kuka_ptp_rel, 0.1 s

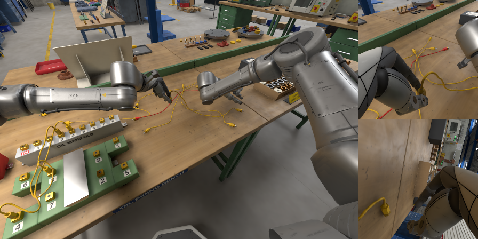R joints 92 45 -122 87 65 -99 79, 675 -419 73, -50 -70 -52, 81 -58 0, 16, tips 15 29 134, 16 74 135, 7 47 80, -11 43 71. L joints 79 48 -80 117 46 -48 103, 637 -43 152, -9 -51 -85, -99 17 0, 2, tips 16 -38 135, 17 -63 136, 7 -49 67, -11 -47 60. Torso joints 689. Base. Head -9 46. Camera 137 -13 538, 68 -10 -72, -15 -99 0

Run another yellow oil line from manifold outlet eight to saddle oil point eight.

R: PTP_REL {A1 -1.27, A2 -0.43, A3 -0.03, A4 -0.69, A5 -0.40, A6 0.35, A7 0.67}
R: GRIP(7.4)
R: SET_ring({ring_x 0.0, ring_y 0.0, ring_z -1.1})
L: GRIP(0.0)
